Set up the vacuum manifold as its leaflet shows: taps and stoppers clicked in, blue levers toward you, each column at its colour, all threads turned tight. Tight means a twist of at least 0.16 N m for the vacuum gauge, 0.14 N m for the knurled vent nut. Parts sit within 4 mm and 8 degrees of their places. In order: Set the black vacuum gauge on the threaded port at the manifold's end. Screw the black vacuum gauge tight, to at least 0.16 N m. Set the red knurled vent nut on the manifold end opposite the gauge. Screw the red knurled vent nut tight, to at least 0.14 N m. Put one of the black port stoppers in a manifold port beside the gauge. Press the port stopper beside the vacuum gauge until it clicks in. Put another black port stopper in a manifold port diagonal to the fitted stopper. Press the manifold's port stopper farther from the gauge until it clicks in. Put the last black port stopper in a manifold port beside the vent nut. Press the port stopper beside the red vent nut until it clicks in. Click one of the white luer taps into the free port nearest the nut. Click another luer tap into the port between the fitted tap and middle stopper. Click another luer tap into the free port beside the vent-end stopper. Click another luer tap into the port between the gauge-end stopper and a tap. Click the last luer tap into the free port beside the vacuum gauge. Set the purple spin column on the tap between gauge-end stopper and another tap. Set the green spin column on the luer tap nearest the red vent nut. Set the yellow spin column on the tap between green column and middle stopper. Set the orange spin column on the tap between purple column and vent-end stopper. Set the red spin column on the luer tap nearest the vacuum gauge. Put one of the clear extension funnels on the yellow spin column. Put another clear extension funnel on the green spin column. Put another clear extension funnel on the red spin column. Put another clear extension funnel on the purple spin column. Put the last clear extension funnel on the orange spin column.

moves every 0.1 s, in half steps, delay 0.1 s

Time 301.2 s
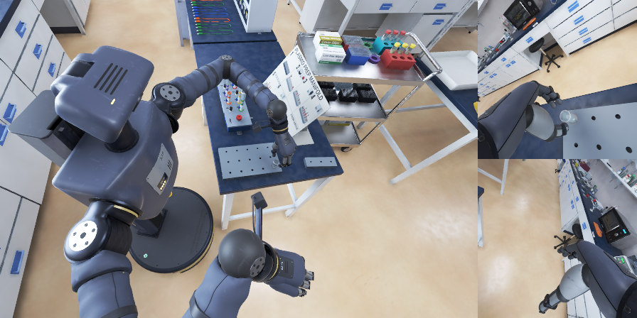C559 R538638262500600500599500483096t515488623i521606624m504606625r487607622l472604602e475621202 L562691367500600500444500583037t515479625i524427625m507427625r490460566l479461560e501647451

L497516500t500494500i500505500m500505500
L497530500
L498532501t500494500i500505500m500505500
L500526500t500495500i500505500m500505500
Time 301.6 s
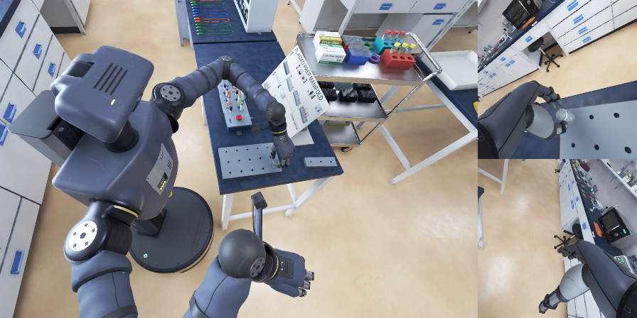C559 R539638262500600500599500483096t515488623i521606624m504606625r487607622l472604602e475621202 L561696367500600500444500583027t515474625i524432625m507432625r490460566l479461560e501649451

L500516500t500495500i500505500m500505500
L500508500t500495500i500505500m500505500
Lt500500499i500505500m500502500
Lt500498499i499501500
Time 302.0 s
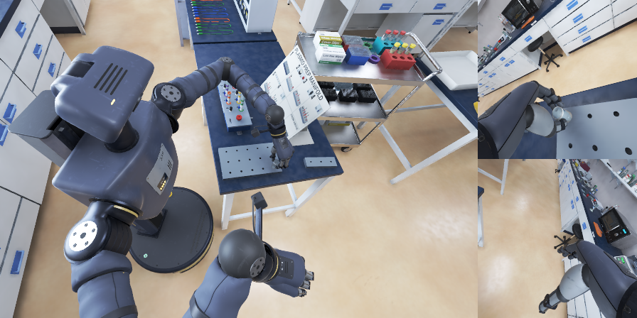C559 R538638261500600500599500483096t515488623i521606624m504606625r487607622l472604602e475621202 L561698367500600500444500583020t515471625i524437626m507436626r490460566l479461560e501649451

Lt500493498i499501499m500502499l500500499
L500502500t501488497i499503498m500504498r500500497l500500497
Lt501486497i499505499m499505498
Lt501488497i499505499m499506498r500500497
